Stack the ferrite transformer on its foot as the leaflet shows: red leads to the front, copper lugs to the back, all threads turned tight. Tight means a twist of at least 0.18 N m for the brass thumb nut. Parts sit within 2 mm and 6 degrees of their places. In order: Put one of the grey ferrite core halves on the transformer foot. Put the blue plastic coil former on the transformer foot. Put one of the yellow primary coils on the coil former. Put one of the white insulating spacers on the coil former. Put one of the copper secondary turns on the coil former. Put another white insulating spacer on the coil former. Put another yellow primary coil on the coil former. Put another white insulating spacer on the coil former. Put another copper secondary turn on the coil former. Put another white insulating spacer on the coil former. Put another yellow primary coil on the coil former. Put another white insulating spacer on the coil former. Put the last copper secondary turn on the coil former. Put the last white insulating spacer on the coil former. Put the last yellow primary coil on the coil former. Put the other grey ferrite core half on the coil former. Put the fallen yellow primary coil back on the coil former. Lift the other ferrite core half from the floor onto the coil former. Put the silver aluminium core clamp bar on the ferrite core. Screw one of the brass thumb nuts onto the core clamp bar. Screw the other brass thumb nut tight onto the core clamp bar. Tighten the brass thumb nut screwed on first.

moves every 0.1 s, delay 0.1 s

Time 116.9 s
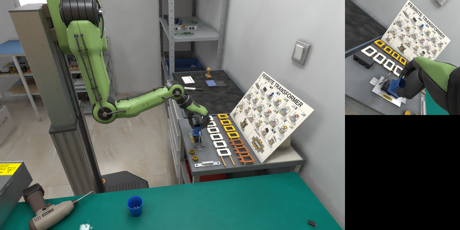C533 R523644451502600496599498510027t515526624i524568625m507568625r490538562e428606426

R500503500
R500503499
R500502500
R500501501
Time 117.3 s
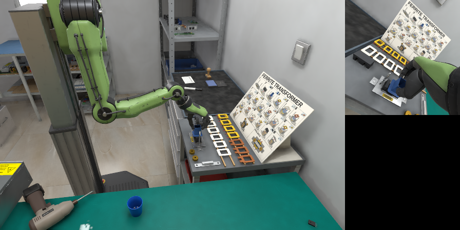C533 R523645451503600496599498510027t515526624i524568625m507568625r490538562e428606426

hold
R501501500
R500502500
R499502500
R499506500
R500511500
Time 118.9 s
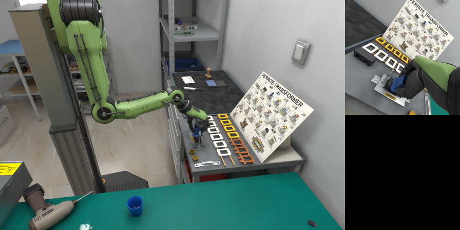C533 R523650451503600496599498510026t515526624i524567625m507568625r490538562e428607427

R500499500
hold
R501499501
hold
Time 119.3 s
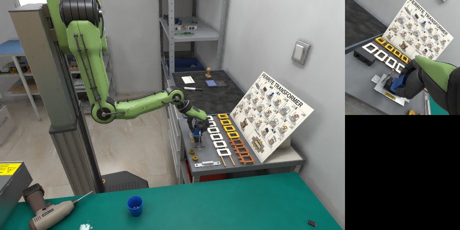C533 R523650451503600496599498510026t515526624i524567625m507568625r490538562e428606427

hold
R500499501
hold
R500499501
hold
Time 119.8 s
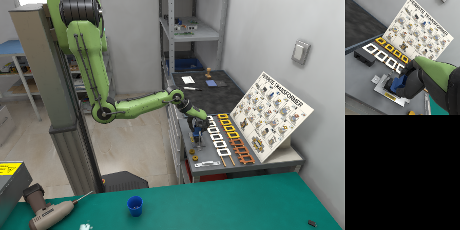C533 R523649451503600497599498510026t515526624i524567625m507568625r490538562e428607427

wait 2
R500501501
R500502501
R500502500
R500503500
R500503500
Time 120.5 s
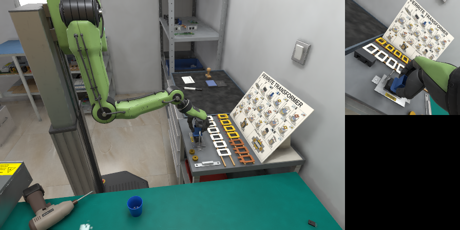C533 R523650452503600497599497511026t515526624i524567625m507568625r490538562e428607427

R500503500
hold
hold
R499502500
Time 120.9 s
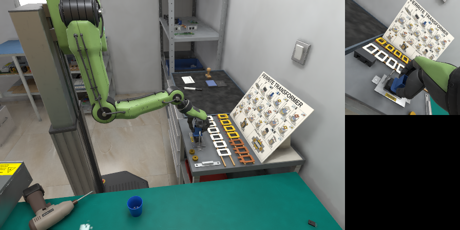C533 R523650452503600497599497511026t515526624i524567625m507568625r490538562e428607427

R499501500
R499501499
hold
R499502499
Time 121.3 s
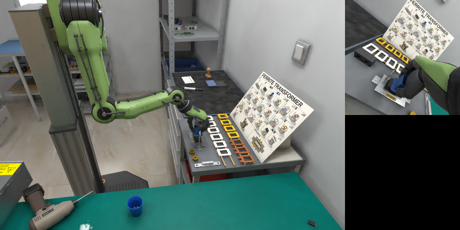C533 R523650451503600497599497511026t515526624i524567625m507568625r490538562e428607427

hold
hold
R500503499
hold
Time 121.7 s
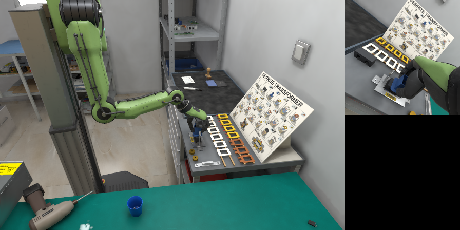C533 R523650451503600497599497511026t515526624i524567625m507568625r490538562e428607427

hold
hold
R499501499
R499500499
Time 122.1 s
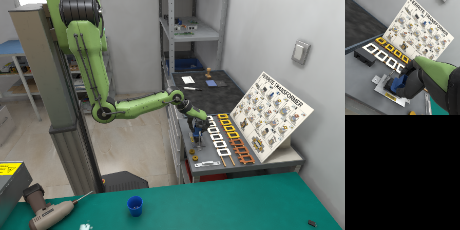C533 R523650451503600497599497511026t515526624i524567625m507568625r490538562e428607427

hold
hold
hold
hold
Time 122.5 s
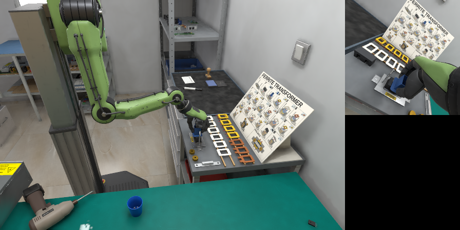C533 R523650451503600497599498510027t515526624i524567625m507568625r490538562e427607427

hold
R500504500
R500509500
R500512501
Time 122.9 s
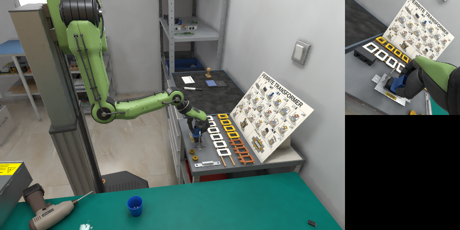C533 R523652451503600497599498511027t515526624i524567625m507568625r490538562e427607427

R500511500
R501506500500500500500
R500502500
hold
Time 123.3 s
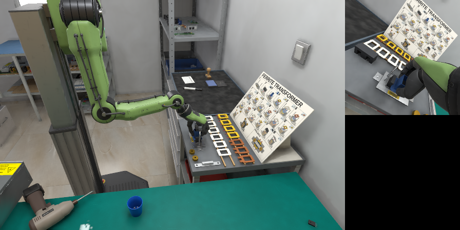C533 R523655451503600497599498511027t515526624i524567625m507568625r490538562e427607427

hold
Rt501509498i499495499m500496499r500499501
Rt500503500i500498500m500499500r500499500
Rt500499500i500501500m500501500r500501500
Rt500498500i500502500m500502500r500501499
Rt500497500i500503500m500503500
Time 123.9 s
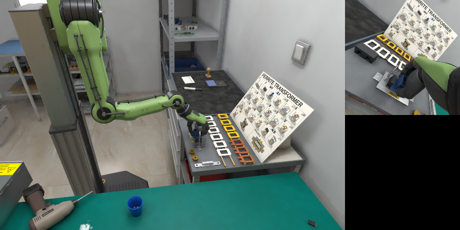C533 R523655451503600497599498511030t515524624i524569625m507569625r490539562e427607427

Rt500496500i500504500m500504500
Rt500488500i500512500m500512500r500501502
Rt500486500i500514500m500513500r500501504
Rm500510500
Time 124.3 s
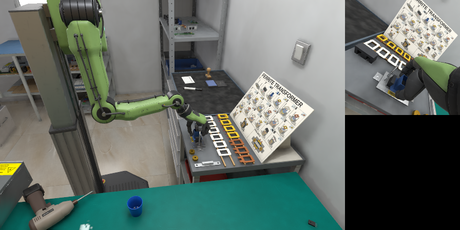C533 R523655451503600497599498511052t515514625i524580625m507581625r490539563e427607427

hold
Rr500501501
hold
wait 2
R500498500
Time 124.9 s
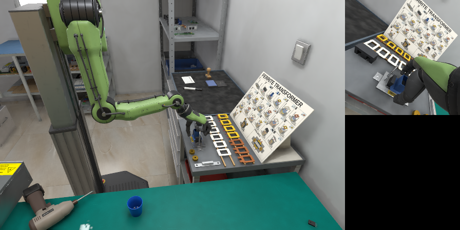C533 R523655451503600497599498511062t515508624i524585625m507585625r490540566e427607427

R500491500
R501482501
R509473502499500500500
R520470503
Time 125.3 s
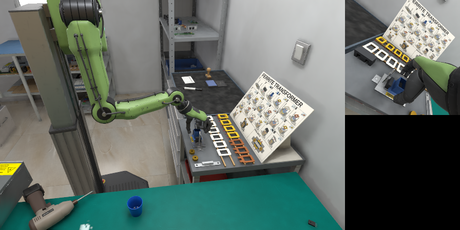C533 R524648451503600496599498511062t515508624i524585625m507585625r490540566e429606427

R535481504499500500500
R548494506499500500500
R554501507
R555503507499499500500
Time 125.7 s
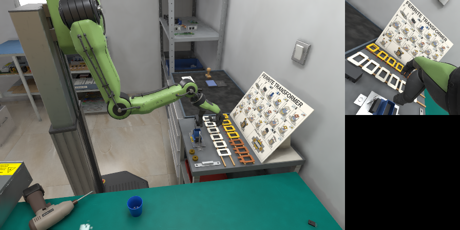C533 R543643454503600495599498510062t515508624i524585625m507585625r490540566e447603433

R554505506
R551507506
R541514505
R529520503500499499500
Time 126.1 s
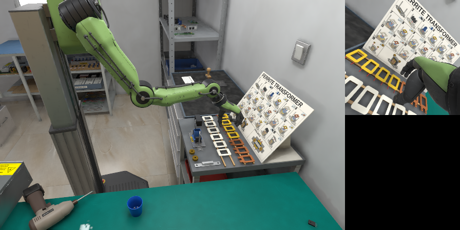C533 R564647457502600494599499511062t515508624i524585625m507585625r490540566e468593440

R515520501
R505515500
R500509499
R499505500
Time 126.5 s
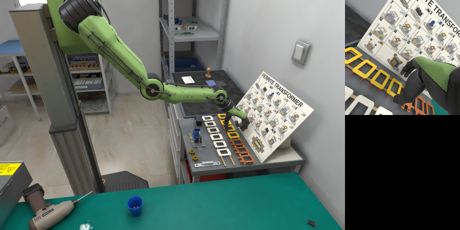C533 R568654457503600494599498512062t515508624i524585625m507585625r490540566e473589442

R499503500500500500500
R500501500
hold
hold
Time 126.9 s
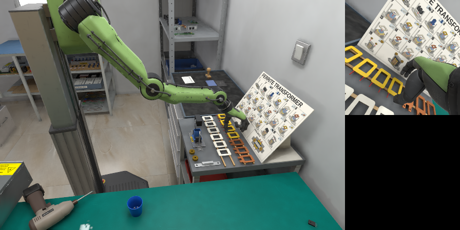C533 R568654457503600494599498512062t515508624i524585625m507585625r490540566e473589442

R499507500
R500513500
R500515501
R501514501
